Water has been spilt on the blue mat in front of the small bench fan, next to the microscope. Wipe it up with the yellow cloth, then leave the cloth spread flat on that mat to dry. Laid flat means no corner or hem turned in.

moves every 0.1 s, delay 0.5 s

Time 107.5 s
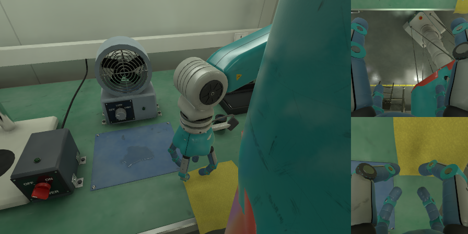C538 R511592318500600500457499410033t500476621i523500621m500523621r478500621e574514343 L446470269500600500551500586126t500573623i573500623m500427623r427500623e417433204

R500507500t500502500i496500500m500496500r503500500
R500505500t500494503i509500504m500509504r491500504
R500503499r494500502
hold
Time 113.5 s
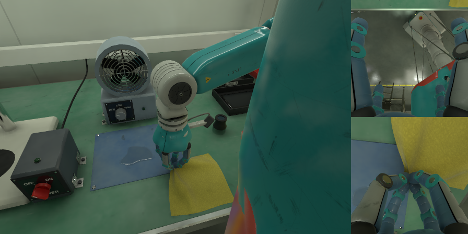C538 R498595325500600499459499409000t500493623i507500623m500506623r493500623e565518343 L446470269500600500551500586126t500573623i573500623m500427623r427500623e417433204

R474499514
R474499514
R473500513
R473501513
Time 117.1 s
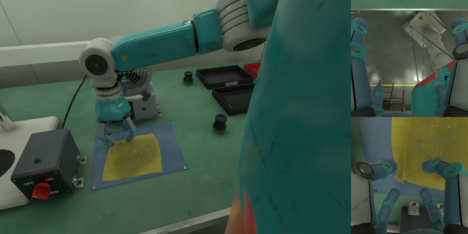C538 R464590344500600500460500408050t500468623i532500623m500532623r468500623e533519344 L446470269500600500551500586126t500573623i573500623m500427623r427500623e417433204

R522487497t500492500i508500500m500508500r492500500e520488507
R521487497t500497500i504500500m500504500r496500500
R517490497t500494500i507500500m500506500r493500500
R512493498m500504500
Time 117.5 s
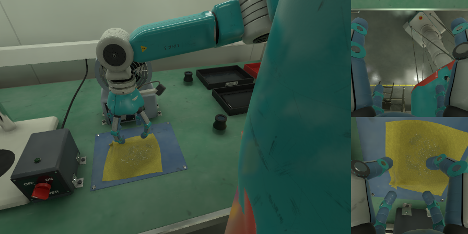C538 R473585343499600500460500408063t500461623i538500623m500538623r462500623e543516347 L446470269500600500551500586126t500573623i573500623m500427623r427500623e417433204

R506496499
hold
hold
R497502499500501500500t500499500i501500500m500502500r499500500
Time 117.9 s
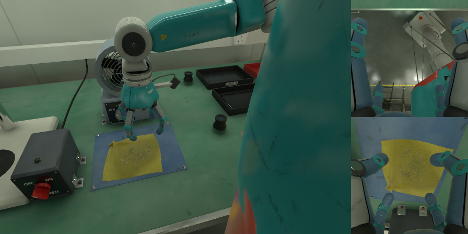C538 R482580342499600500460500408077t500455623i545500623m500545623r455500623e551512350 L446470269500600500551500586126t500573623i573500623m500427623r427500623e417433204

R494506497500503500500t500496500i504500500m500504500r496500500
R489511494500505500500
R485514493500506500500m500504500
R483516493500506500500t500497500i504500500m500504500r496500500
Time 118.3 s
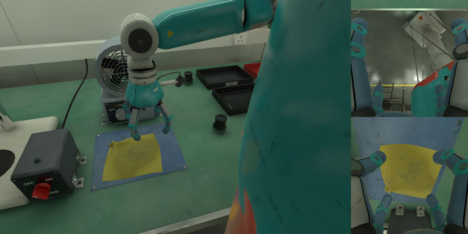C538 R484579342500600500460500408083t500451623i549500623m500548623r451500623e554510350 L446470269500600500551500586126t500573623i573500623m500427623r427500623e417433204

R484516493500506500500t500497500
R486517493500506500500t500496500i504500500m500504500r496500500
R488518494500505501500
R492519496500503501500
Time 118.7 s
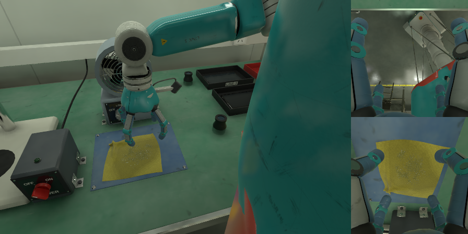C538 R480583340500600500455500411089t500448623i552500623m500551623r448500623e551513349 L446470269500600500551500586126t500573623i573500623m500427623r427500623e417433204

R497520498
R499516499
R501511499
R500508499
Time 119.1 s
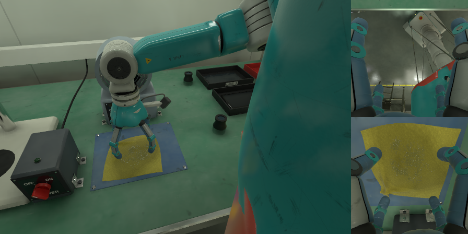C538 R474591337500600499447499415097t500445623i555500623m500555623r445500623e544519345 L446470269500600500551500586126t500573623i573500623m500427623r427500623e417433204

R501506500
R501505500
hold
hold
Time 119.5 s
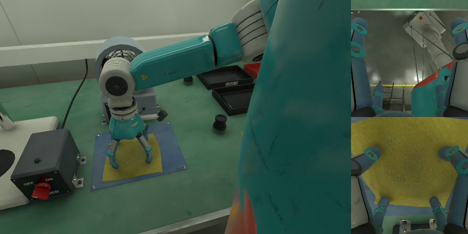C538 R472599337500600499446499416099t500444623i556500623m500556623r444500623e541523342 L446470269500600500551500586126t500573623i573500623m500427623r427500623e417433204

Ri499500501
R503505500r499500500
R507505498
R514505496
